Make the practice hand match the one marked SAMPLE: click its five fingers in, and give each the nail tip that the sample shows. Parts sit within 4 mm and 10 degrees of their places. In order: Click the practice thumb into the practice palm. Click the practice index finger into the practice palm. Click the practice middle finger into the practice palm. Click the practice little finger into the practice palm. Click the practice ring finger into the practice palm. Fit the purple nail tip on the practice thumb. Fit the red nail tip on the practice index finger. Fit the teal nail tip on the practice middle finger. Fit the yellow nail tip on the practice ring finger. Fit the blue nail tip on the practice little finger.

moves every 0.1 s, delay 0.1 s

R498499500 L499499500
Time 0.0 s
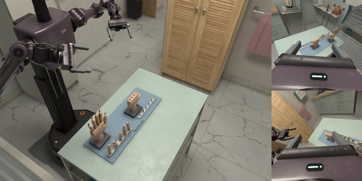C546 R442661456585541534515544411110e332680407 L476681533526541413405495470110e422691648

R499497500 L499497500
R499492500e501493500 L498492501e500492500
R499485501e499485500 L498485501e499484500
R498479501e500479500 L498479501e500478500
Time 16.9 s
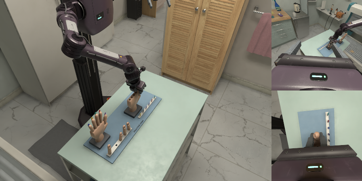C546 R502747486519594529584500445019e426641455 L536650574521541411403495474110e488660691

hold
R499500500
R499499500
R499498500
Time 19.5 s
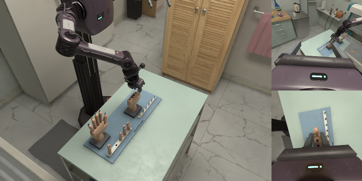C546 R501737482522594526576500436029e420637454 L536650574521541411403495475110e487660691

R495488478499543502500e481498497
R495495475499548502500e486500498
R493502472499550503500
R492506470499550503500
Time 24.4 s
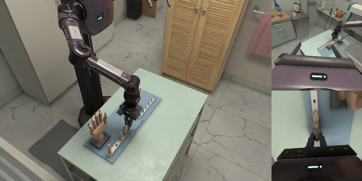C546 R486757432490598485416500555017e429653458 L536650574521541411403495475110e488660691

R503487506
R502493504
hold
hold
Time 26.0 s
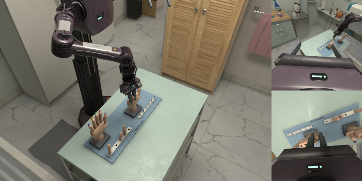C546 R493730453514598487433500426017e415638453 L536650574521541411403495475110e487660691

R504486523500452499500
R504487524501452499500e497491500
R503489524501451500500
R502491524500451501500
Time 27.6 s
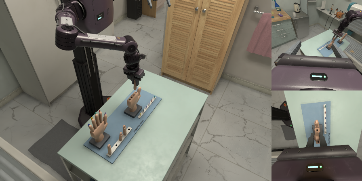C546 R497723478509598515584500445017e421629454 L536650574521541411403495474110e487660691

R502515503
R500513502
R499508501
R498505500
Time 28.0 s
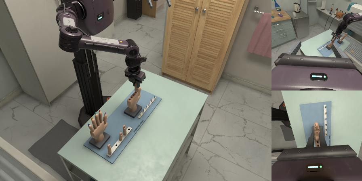C546 R499729479509598515584500445017e424632455 L536650574521541411403495474110e487660691

R498503500
R498503500
R499503500
hold
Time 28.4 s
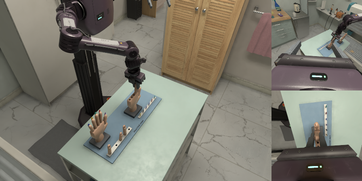C546 R498731479509598515584500445017e424633455 L536650574521541411403495474110e487660691

hold
hold
R499502500
R499505500
R499509500
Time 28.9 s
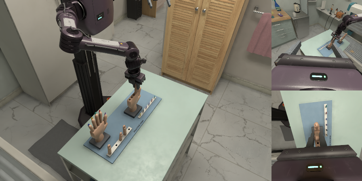C546 R498732479509598515584500445017e425634455 L536650574521541411403495474110e487660691

R499511501
R499510501
hold
R499507500
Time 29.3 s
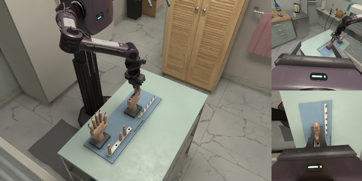C546 R498733479510598514583500445017e425634455 L535650574521541411403495475110e488660691

R499503500500500500500
R499502500
hold
hold
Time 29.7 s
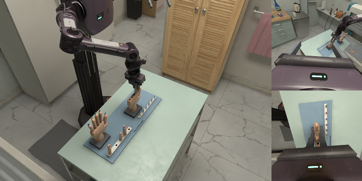C546 R498733479510598515583500445017e425634455 L536650574521541411403495475110e488660691

R499500500
R499499500
R499498500
hold
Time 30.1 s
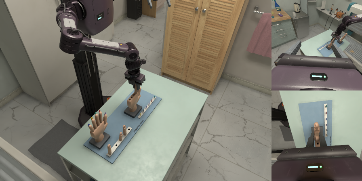C546 R498733479510598515584500445017e425634455 L536650574521541411403495474110e488660691

hold
R499498500500500500512
hold
hold
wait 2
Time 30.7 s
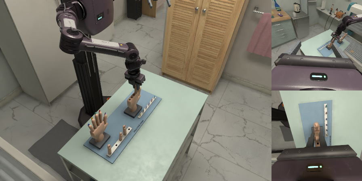C546 R498733479510598515583500445017e425634455 L536650574521541411403495474110e487660691

hold
hold
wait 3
R498500501
hold
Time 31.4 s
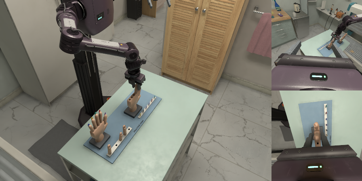C546 R498732479509598515584500445029e425634455 L536650574521541411403495474110e487660691

R498500500
hold
hold
R498494499
R497487498500501500500
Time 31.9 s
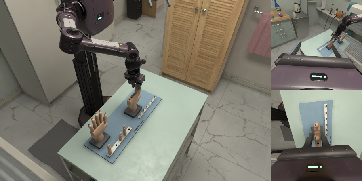C546 R498732479509598515584500445029e424634455 L536650574521541411403495474110e487660691

R497478497500505500500
R497472496500511499508
R498475494501523499500
R498482491501535499500e485497497
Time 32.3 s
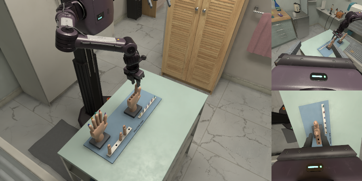C546 R497723478512598513576500434029e420631454 L536650574521541411403495475110e487660691

R498489487501543498500e484500497
R497495483501547497500e484505497
R495500479501549497500e487505498
R492505474501550498500
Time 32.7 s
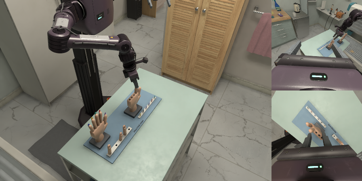C546 R496719470522598502509500400037e411632453 L536650574521541411403495475110e487660691

R491510470500550497500
R489514467499550497500
R488517466498550498500
R488519464497550498500
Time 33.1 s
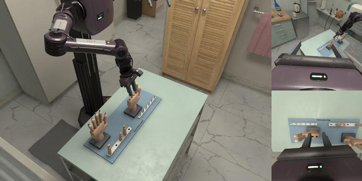C546 R493724458521597486446500416037e408635452 L536650574521541411403495474110e488660691

R489522464497550497500e515508500
R489524464496550498500e522509501
R488527465496549499500e527513504
R487530467497549499500e529516506
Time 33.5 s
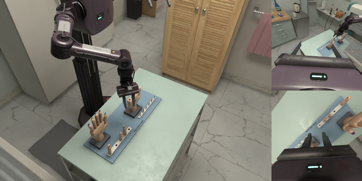C546 R487736439504595469401500486037e417641453 L536650574521541411403495474110e487660691

R487531470497548500500
R488530474498543501500
R491524481499532500500
R493515489499521500500
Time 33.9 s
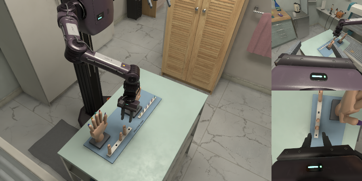C546 R483749428484594471412499547037e429649457 L536650574521541411403495474110e487660691

R496506495499510500500
hold
hold
hold
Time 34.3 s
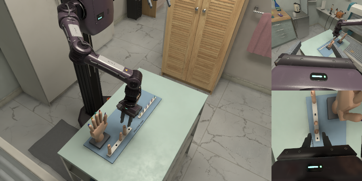C546 R482751426481594472417500555037e431651458 L536650574521541411403495474110e487660691

hold
hold
R500499500
hold
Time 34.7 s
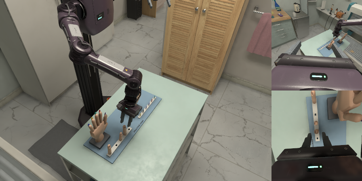C546 R482751426481594471416500555037e431651458 L536650574521541411403495474110e487660691

hold
hold
R498506499
R496513496
R495519495
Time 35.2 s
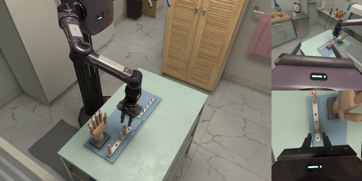C546 R482753426481594471416500555037e432653459 L536650574521541411403495474110e487660691

R495520494
R496517495
R497510496
R497505499
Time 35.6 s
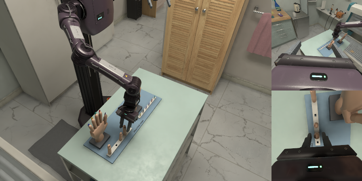C546 R481761423481594472416500555037e433656460 L536650574521541411403495474110e487660691

hold
R499499501
R500499501500500499463
hold
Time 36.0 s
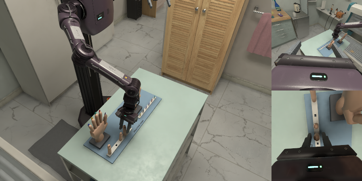C546 R480762423481594471416500555037e433657460 L536650574521541411403495474110e487660691

R499499500
hold
hold
hold
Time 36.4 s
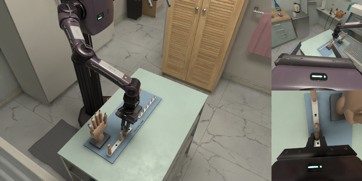C546 R480761423482594472416500555017e433657460 L536650574521541411403495474110e487660691

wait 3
R498499501
hold
hold
R499489501
R499480501
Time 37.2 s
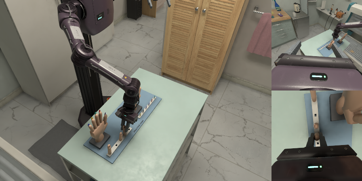C546 R480761423482594471416500555017e432656459 L536650574521541411403495474110e487660691

R500478503
R501481507
R504484509
R505487510
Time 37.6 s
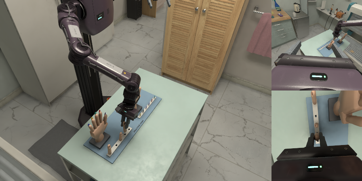C546 R481752425482594471416501555017e430652458 L536650574521541411403495475110e487660691

R504492507
hold
hold
hold
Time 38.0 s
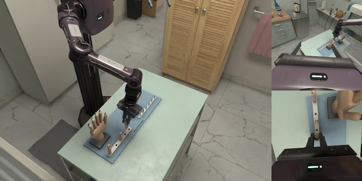C546 R483750427482594471416500555017e431651458 L536650574521541411403495474110e487660691

hold
R499495503500493500500
R501490507500484500500
R503484512499472500500e483484492
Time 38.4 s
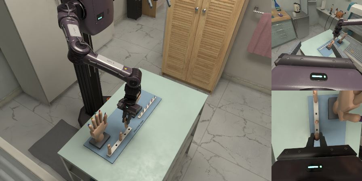C546 R483749428484594470412500548017e430650457 L536650574521541411403495475110e487660691

R505479516499461500500
R506476520500456500500
R506476522500453500500
R506478522500452500500
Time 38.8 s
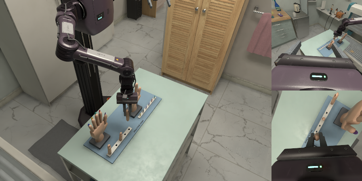C546 R486738437507594466402500481017e415641453 L536650574521541411403495475110e487660691

R507480523500452500500
R507481525500452500500e473489498
R506481526500452500500
R506482527500451500500
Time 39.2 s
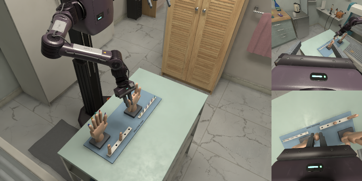C546 R489731446526594476432500426017e404638452 L536650574521541411403495475110e488660691

R505483527501451500500
R504484526501452500500
R503486526500452501500
R502487525500451501500e510491500
